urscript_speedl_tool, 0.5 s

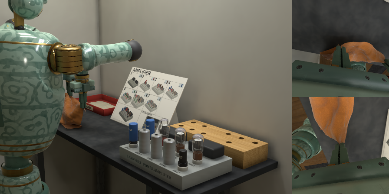R -302 505 1892, 0 100 1, 78 -1 63, 2. L -393 482 2046, 1 100 -1, 63 -1 -78, 2. Base. Camera 624, 0 24 97, 100 0 0

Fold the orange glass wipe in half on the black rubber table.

speedl(in_tool([-0.001, 0.048, 0.046, 0.00, 0.00, 0.00]), a=5) # right
rq_move(247) # right
speedl(in_tool([0.058, 0.000, 0.054, 0.00, 0.00, 0.00]), a=5) # left
rq_move(247) # left
set_base([0.000, 0.000, 0.000])
